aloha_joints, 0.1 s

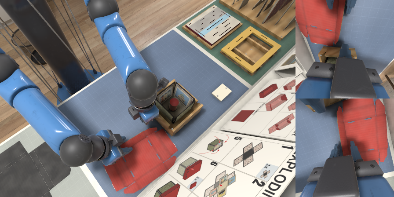R joints -7 24 67 27 -83 -75, 590 -52 40, 7 46 -88, 99 -16 0, 36. L joints -18 27 73 0 -101 -79, 573 57 83, 0 0 -100, -99 12 0, 0. Torso joints 725. Base. Camera 758 -84 694, -34 29 -89, 67 75 -1
[-0.311, 0.480, 1.274, -0.001, -1.759, -1.382, 0.00, -0.123, 0.415, 1.163, 0.470, -1.447, -1.317, 0.38, 0.725, 0.000, 0.000, 0.000]

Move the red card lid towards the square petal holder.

[-0.311, 0.478, 1.277, -0.001, -1.759, -1.382, 0.00, -0.123, 0.417, 1.122, 0.474, -1.413, -1.336, 0.38, 0.725, 0.000, 0.000, 0.000]
